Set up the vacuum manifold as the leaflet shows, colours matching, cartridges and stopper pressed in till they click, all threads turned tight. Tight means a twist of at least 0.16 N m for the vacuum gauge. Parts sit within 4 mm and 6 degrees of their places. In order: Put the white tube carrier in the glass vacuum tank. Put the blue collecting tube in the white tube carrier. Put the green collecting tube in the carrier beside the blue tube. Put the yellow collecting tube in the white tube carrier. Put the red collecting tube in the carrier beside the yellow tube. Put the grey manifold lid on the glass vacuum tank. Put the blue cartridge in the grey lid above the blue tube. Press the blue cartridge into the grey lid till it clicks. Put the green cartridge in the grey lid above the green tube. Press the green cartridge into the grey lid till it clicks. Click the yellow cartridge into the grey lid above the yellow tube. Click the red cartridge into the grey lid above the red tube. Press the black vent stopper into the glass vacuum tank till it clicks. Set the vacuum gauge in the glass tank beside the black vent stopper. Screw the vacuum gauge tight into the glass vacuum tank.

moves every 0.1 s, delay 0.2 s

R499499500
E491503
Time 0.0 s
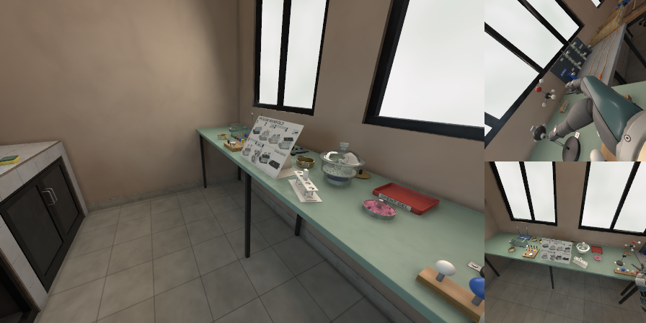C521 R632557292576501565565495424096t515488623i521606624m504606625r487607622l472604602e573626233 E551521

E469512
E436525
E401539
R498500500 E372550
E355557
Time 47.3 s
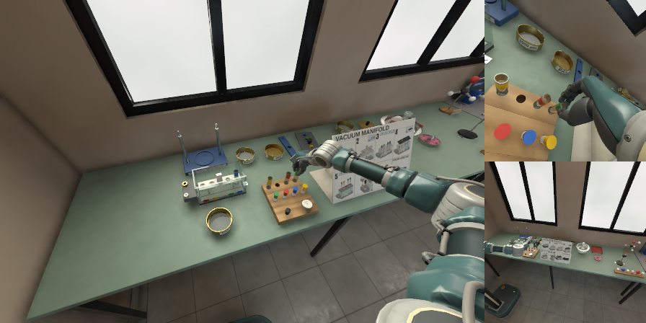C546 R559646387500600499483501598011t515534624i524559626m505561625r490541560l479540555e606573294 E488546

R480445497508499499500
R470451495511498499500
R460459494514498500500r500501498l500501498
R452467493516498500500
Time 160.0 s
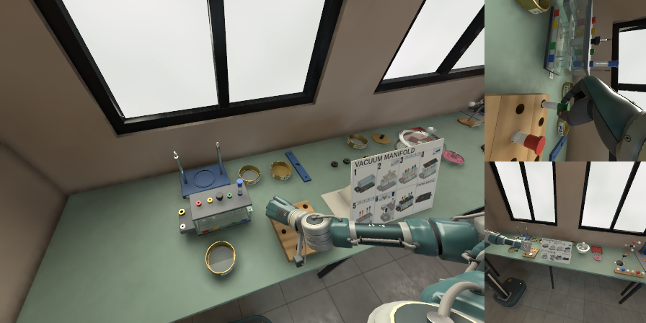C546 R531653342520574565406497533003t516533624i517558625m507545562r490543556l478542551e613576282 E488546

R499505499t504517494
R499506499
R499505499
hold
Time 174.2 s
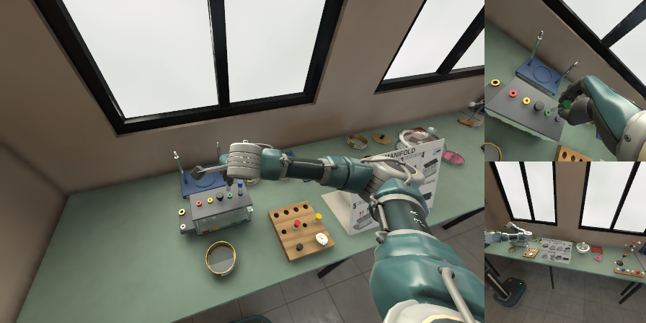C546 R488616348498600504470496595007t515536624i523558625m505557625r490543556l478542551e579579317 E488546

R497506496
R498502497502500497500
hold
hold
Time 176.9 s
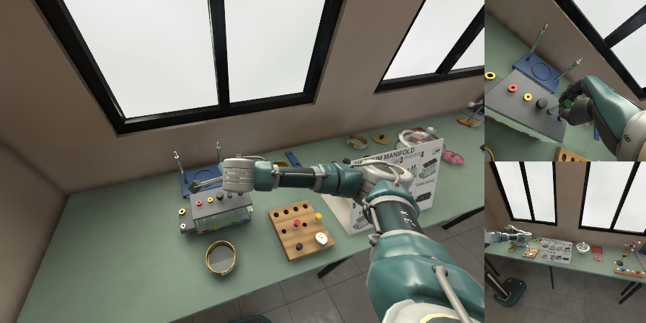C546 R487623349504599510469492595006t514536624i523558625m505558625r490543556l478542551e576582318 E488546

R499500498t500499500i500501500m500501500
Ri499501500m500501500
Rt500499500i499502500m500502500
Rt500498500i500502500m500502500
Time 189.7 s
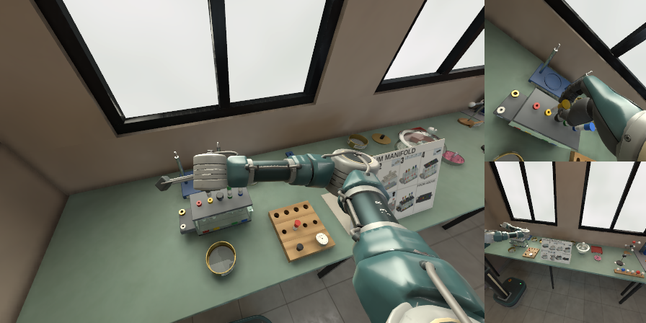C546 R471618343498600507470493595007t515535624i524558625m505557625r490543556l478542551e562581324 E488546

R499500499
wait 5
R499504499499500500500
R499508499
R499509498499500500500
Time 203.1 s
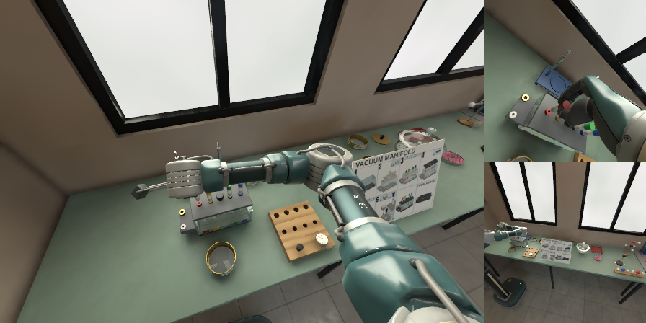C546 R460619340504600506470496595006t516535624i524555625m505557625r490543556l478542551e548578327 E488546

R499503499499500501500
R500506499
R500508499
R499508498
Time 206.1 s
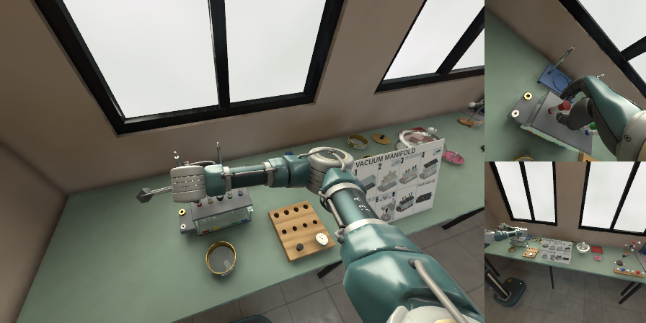C546 R460624340502600505470496595031t515524624i524571625m506570625r490541561l479540555e550581326 E488546

R500473498
R509468495501496500500l500500502
R522473491500492500500r500501501
R538485486499487500500r500501501l500500502e550489492
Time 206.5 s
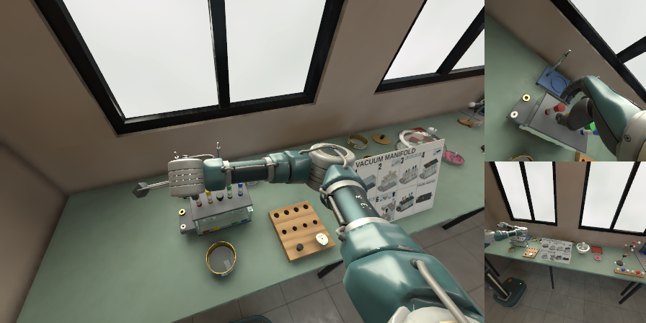C546 R462615339502600505468496595031t515523624i524570625m506570625r490539564l478539557e551577327 E488546

R549498483499484501500r500501501e566492482
R554509481499482501500l501500501
R553513481499482500500r500500501
R551516481499482500500
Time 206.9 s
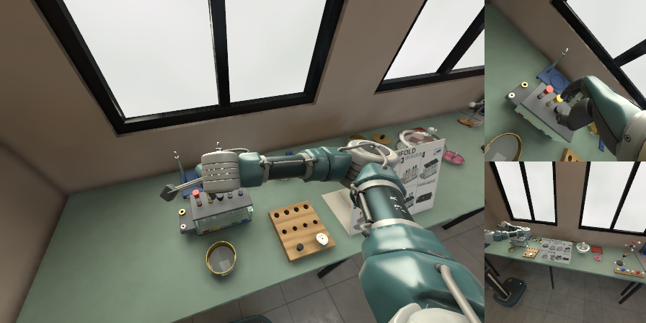C546 R480613333500600505449496586031t515523624i524570625m506570625r490540566l478539559e575573321 E488546

R550518482499482500500
R551519482499482500500
R551519482499483500500
R550520482499483500500
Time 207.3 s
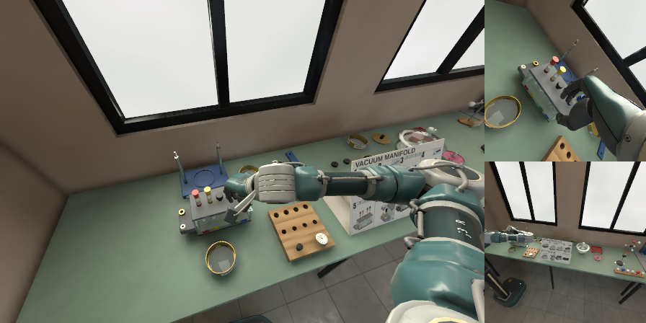C546 R501620326500600503429498570031t515523624i524570625m506570625r490540566l479539560e602570301 E488546

R550522483499483500500
R549523484500483500500
R549524484500483500500
R548526484499483500500
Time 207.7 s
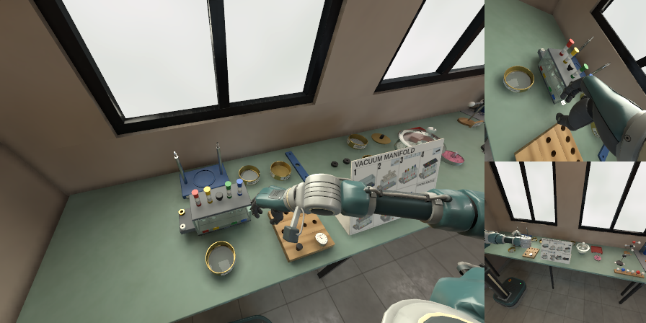C546 R522629320500600502414499551031t515523624i524570625m506570625r490540566l479539560e617561278 E488546

R546529485500484499500
R542533486500485499500
R536536487500487499500
R524533492500491500500
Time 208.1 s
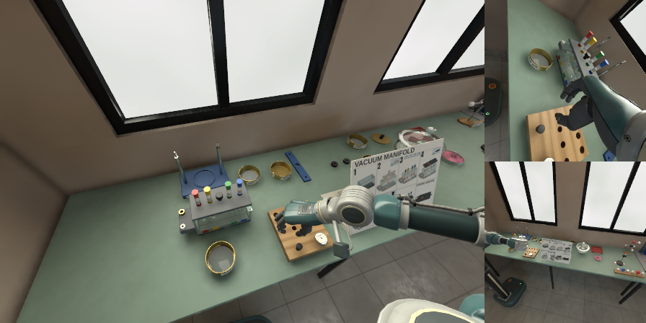C546 R541641314500600501405499530031t515523624i524570625m506570625r490540566l479539560e621555264 E488546

R511526495500495500500
R502515497
hold
hold
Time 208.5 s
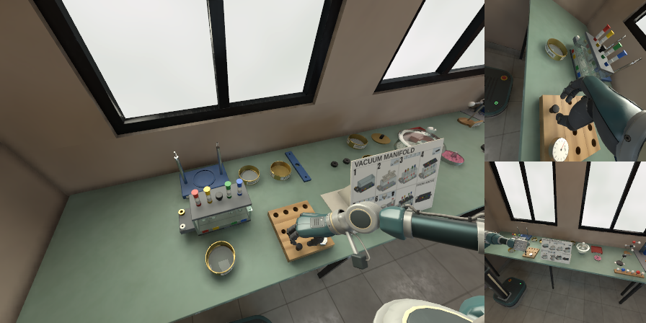C546 R547652311499600500403499522031t515523624i524570625m506570625r490540566l479539560e621556265 E488546

hold
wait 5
R498507499500500499500
R498513499499499499500t500502500i500498500m500498500
R499516498t501503500i500499500m500499500
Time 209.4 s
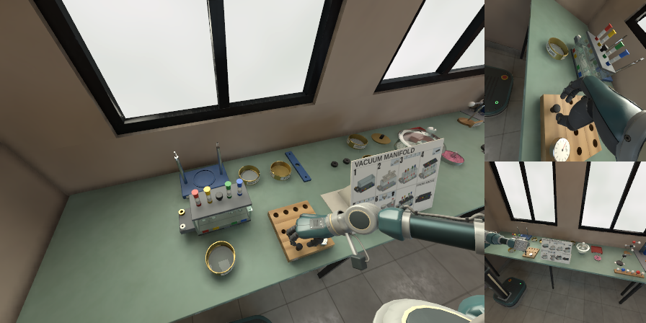C546 R547653311499600501402499522031t515523624i524570625m506570625r490540566l479539560e621556266 E488546

R499513498t501509498i500496499m500496499r500500498l500500498
R499508499t500503500i500497500m500497500r499500500l500499500
R498503499t500507501i500491501m500491501l500500501
Rt500500501i500501500m500500501r500500501l500500501
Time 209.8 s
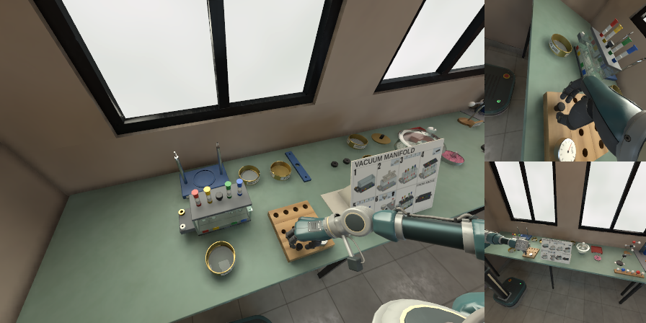C546 R547659311500600499402500521023t515529623i524568625m506567624r490540565l479539559e620559269 E488546

Rt501511497i499495498m500495498r500501498l500501498
Rt500499500i500496500m500497500r501500500l501500500
Rt500504499i500497500m500496499
Rt501511497i499493499m500493498r500500498l500500499
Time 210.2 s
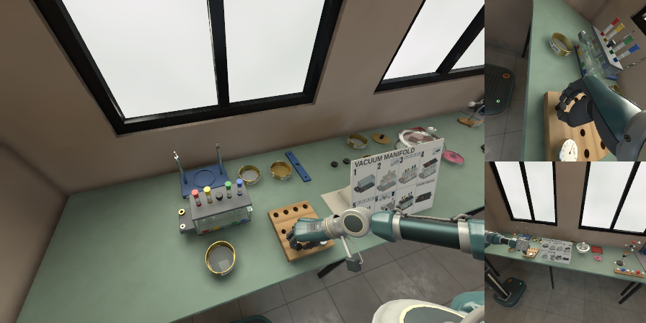C546 R547659311500600499402500521015t516533623i523564624m506563625r490540565l479539559e620559269 E488546

Rt502522492i499492497m500492496l500500497
Ri499491497m500492496
Rt502521493i499490497m499490496r500500497l501501497
R499498499t501519493r500500497
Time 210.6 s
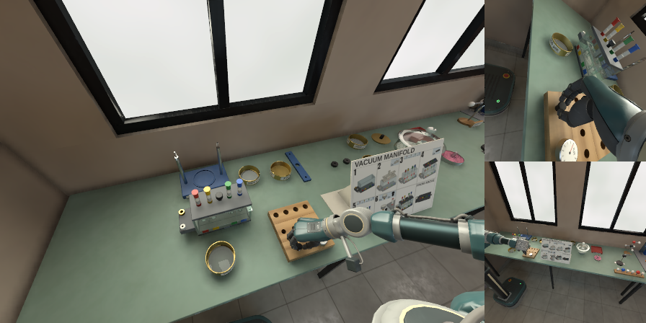C546 R547659311500600499402500521012t516534623i524562625m506561625r490540563l479539557e620559269 E488546

R498486499l501501498
R496473499i498489496r500500497l500500498
R484463501500502500500
R471461503500504500500r500501497l500500498
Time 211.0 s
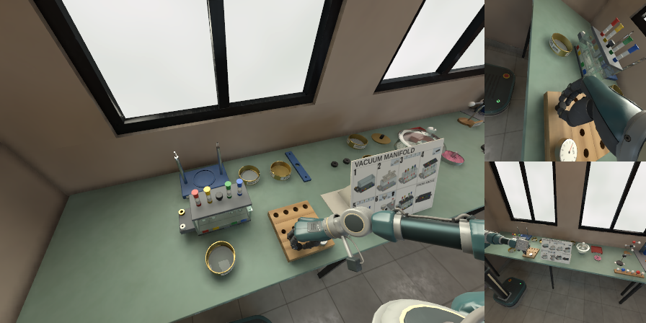C546 R547656311500600500402500521011t516535623i524562625m506561625r490540560l479540555e621557266 E488546

R458466505500505500500
R451473506500505500500
R446479507500506500500t502519493r499501499l500501499e489517535
R444482507500507500500
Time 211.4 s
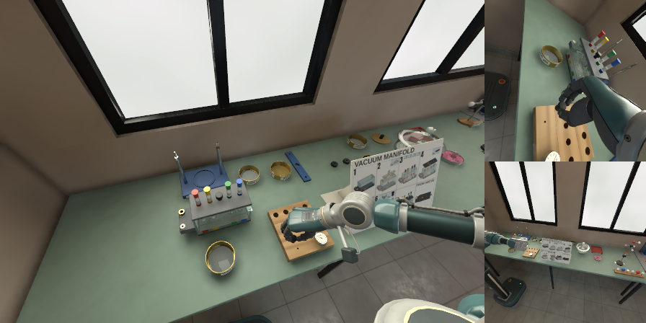C546 R535641313500600500404500526011t516535623i524561625m506561625r490541558l479540552e620558270 E488546

R444484507500507500500
R444486506499507500500r500501499l500501499
R444486507499507500500
R444487507500507500500
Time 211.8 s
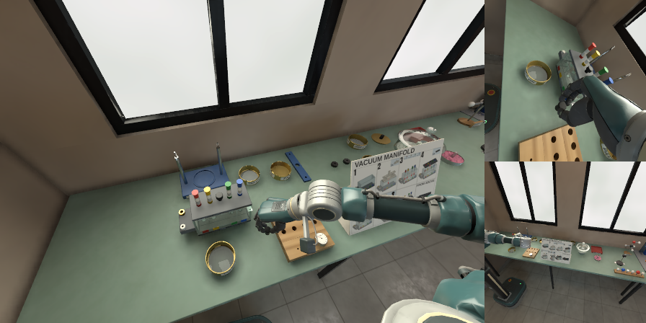C546 R513634316501600500406501535011t516535623i524561625m506561625r490542557l478541552e611567289 E488546

R444489507500507500500e456519546
R444489506500507500500e451515544
R444489507500507500500
R444489507501507500500
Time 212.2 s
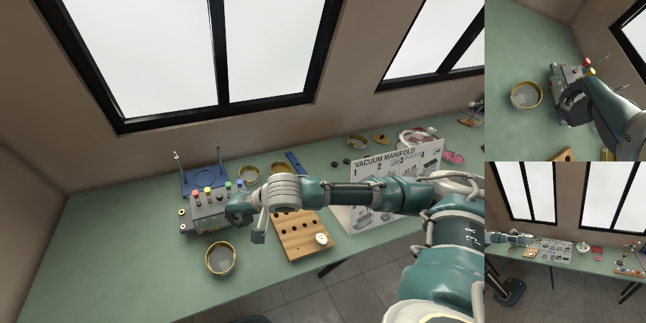C546 R491629320501600499410501544011t516535623i524561625m506561625r490542556l478542551e592576309 E488546

R444490507501507500500
R444492507500507500500
R444498507500507501500
R447507507501506500500e445509513
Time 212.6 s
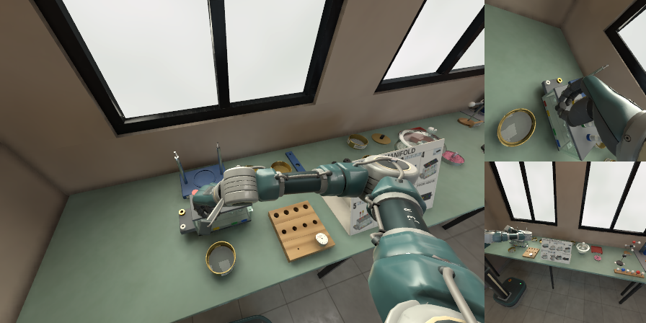C546 R469625323501600499415501553011t516535623i524561625m506561625r490542556l478542551e569581321 E488546

R456524505501505500500e456514505
R468535503501504500500
R483537500
R494529500
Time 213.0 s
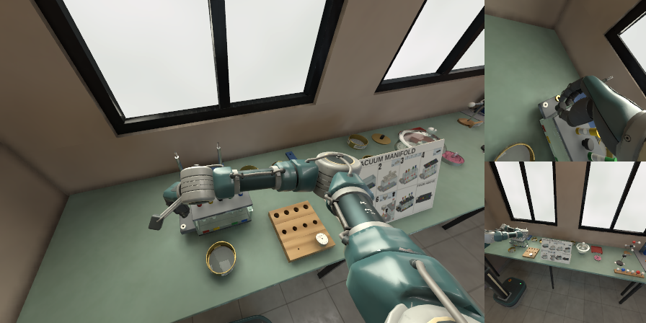C546 R449630326501600499420501560011t516535623i524561625m506561625r490542556l478542551e550586324 E488546

R500517499
R500506499
hold
hold
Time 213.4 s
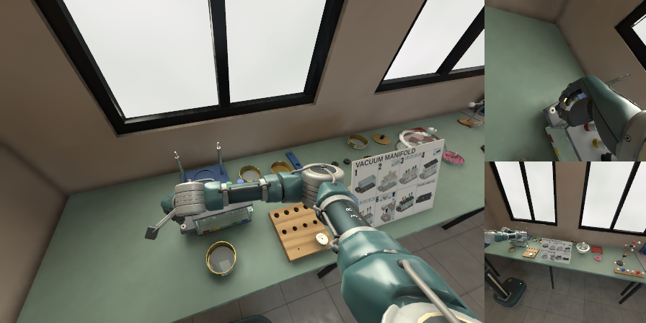C546 R446640326500600500421500561011t516535623i524561625m506561625r490542556l478542551e549591322 E488546

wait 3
Ri497489496r500501500
hold
hold
R500507499500500501500
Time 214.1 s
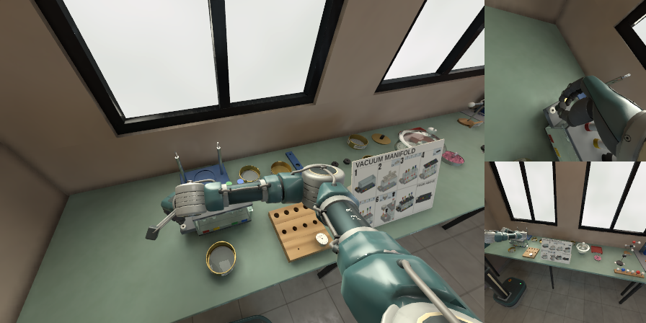C546 R446640326500600500421500561011t516534623i524561625m506561625r490543556l478542551e549591322 E488546

R501513500
R502515499
R500512499
R499511498
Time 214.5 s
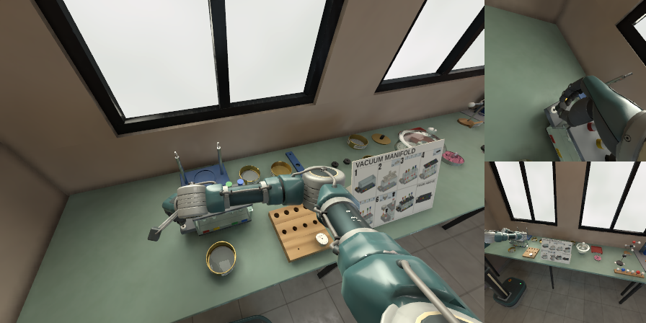C546 R446644326499600500421500561011t516534624i523562625m505561625r490543556l478542551e550593321 E488546

R499510499
hold
R500503499
hold
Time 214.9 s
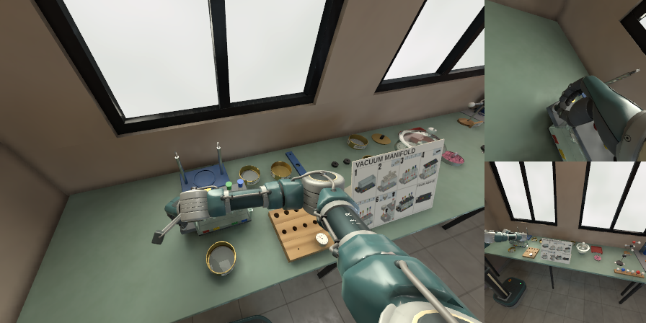C546 R446647326499600500420499561012t516534624i523561625m505560625r490543556l478542551e550595321 E488546

Rt500519493m501492496
R500504499
R500506499
R501509499
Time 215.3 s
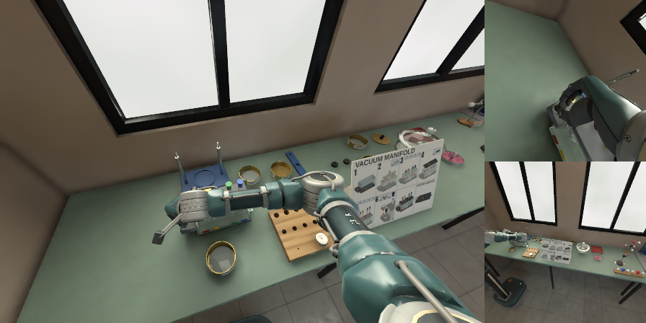C546 R446647327499600500420499561012t516534624i523561625m506560625r490543556l478542551e549595321 E488546

R501511499e501502499
R502513499e502503499
R502513499500501499500t502521493i499491497m499491497e501504498
hold
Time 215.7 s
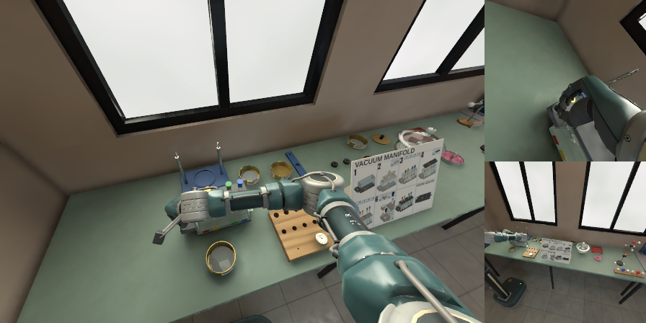C546 R446648327498600500420498560012t515533624i523561625m507560624r490543556l478542551e549595321 E488546

hold
hold
R501507499
R500503499500500500500t501516495i499494498m500494498
R499502499t500505498i500498499m500498499
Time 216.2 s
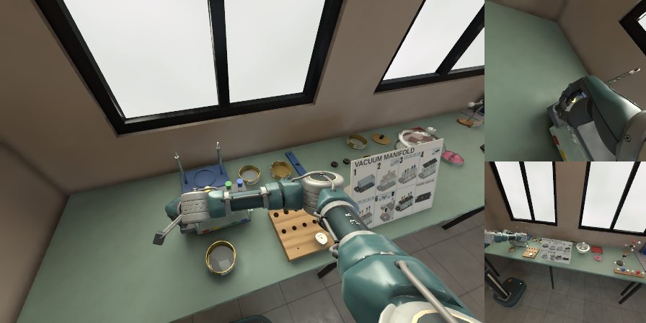C546 R446648327498600501421498561012t515533624i523560624m506560624r490543556l478542551e549595321 E488546

R499501499t500499500i500501500m500501500
Rt500499500i500501500
Rt500499500i500502500m500502500
R500501498t500498500i500503500m500503500
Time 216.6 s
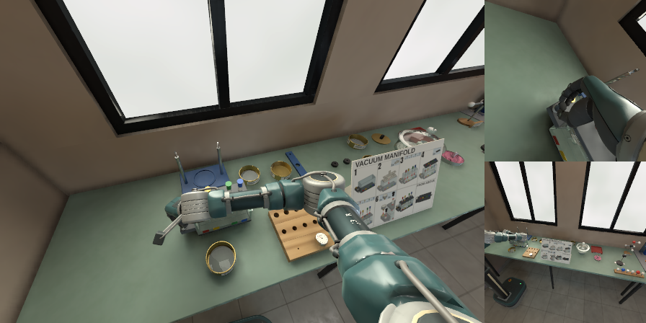C546 R446648326498600500421498561015t515531624i524561624m506560624r490543556l478542551e550595320 E488546

Rt500495500i500506500m500507500r500499501l500499501
Rt500494500i500506501m500507501r500500503l500500503
Rt500496500r500498506l500499504
R499497499r500499504l501497504
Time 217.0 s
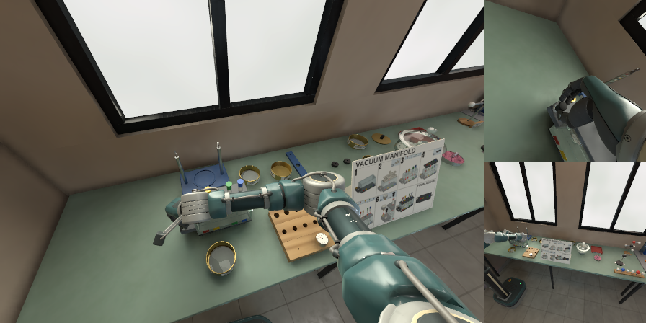C546 R446648326498600500421498561023t515527624i524566624m506565624r490543557l478542551e550595320 E488546

R499485499i500501500r500497504l501498505
R500470499m500501500r500498503l500500503
R501456500500501500500r500499503l500500503e501477511
R504448500t500499500i500501500m500502500r500500502
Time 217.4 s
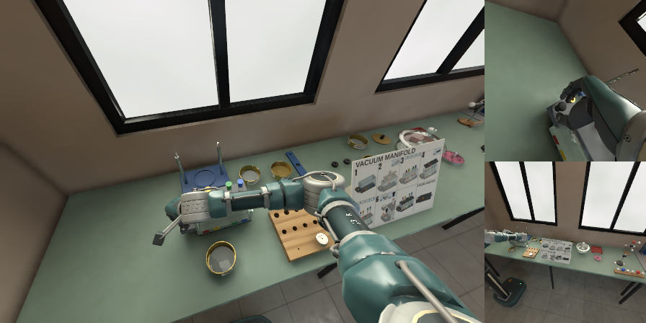C546 R446644326498600500421498561029t515524624i524569625m506569625r490540562l479539557e550593321 E488546

R510443502500502500500r500500502
R517445504500503499500t500497500i500503500m500502500r500501502l501500501
R528452506500504499500i500502500
R538461508499506499500t500497500i500503500m500503500e534475500
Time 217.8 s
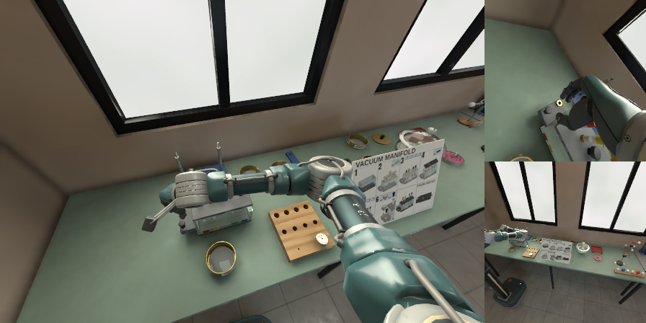C546 R450623327497600501422498563031t515524624i524570625m506571625r490540565l478539559e553582325 E488546

R548476510499508500500i500502500e545482492
R554490511500509500500t500497500i500503500m500503500e551488485
R556503510500509499500t500497500i500503500m500503500
R556509509500509499500t500497500i500503500
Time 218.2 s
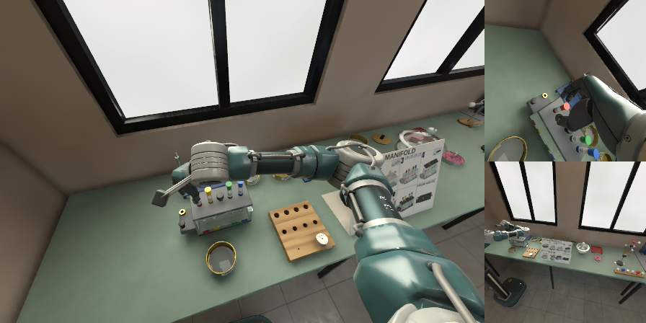C546 R466610331498600500429498570037t515521624i524573625m506574625r490540566l479539560e570574323 E488546

R555512507500509499500t500496500i500503500m500503500
R556512505500510499500
R556512502500510499500t500496500i500504500m500504500
R557513500500510499500i500502500m500502500
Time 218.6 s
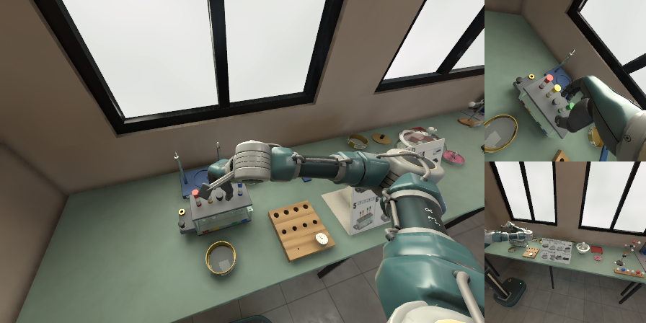C546 R489613335498600501438499579045t515517624i524577625m506577625r490540566l479539560e591573311 E488546

R557513497500510499500t500497500i500503500m500503500
R556513494500510499500
R555513491500510500500
R555514488500510500500
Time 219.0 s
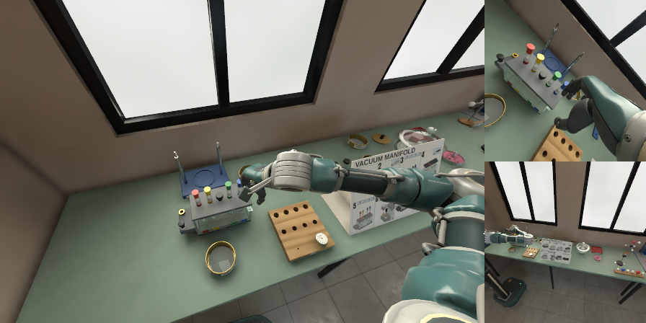C546 R513618335499600501450499587051t515513624i524580625m506580625r490540566l479539560e609569292 E488546

R555515485500511499500
R553517482499511499500
R551519481499510499500
R550521479500510499500
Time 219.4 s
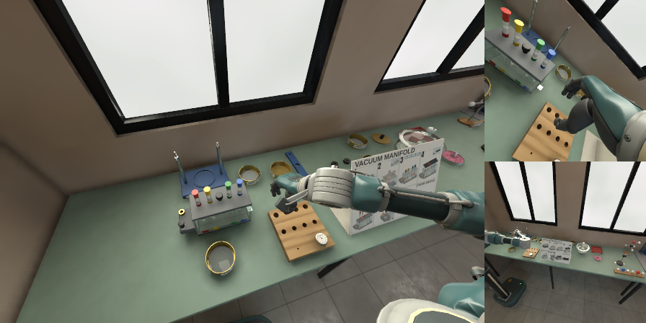C546 R535624331499600500463499593053t515513624i524581625m506581625r490540566l479539560e620558271 E488546

R548525478500510499500e506473461
R545529478500509499500e503480468
R539536481500508500500
R532541483500506500500
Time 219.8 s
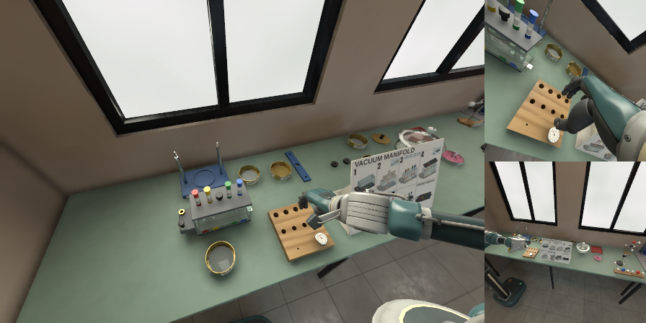C546 R556634323500600500477500597053t515513624i524581625m506581625r490540566l479539560e623547255 E488546

R519537489500504499500
R508529495
R501516499
hold
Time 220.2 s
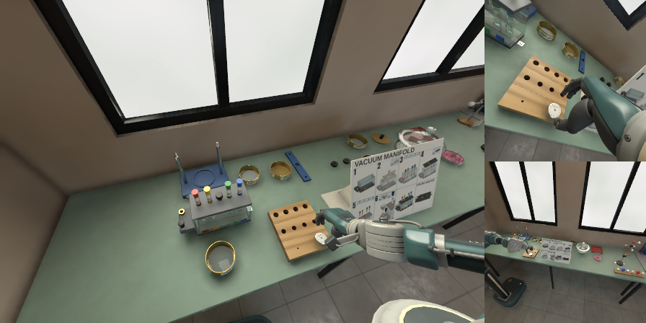C546 R567649318500600500484500599053t515513624i524581625m506581625r490540566l479539560e622548256 E488546

hold
hold
hold
hold
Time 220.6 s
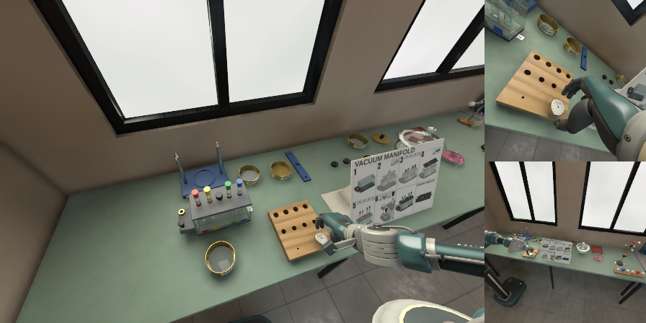C546 R567652317500600500484500599053t515513624i524581625m506581625r490540566l479539560e623549256 E488546

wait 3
R499507501t500501500i500499500m500499500
R499515502500500501500t500503500i500497500m500498500
R499518501t501504500i500498500m500499500r500500499
R499515500t501509500i500496500m500497500r500500497l500500498
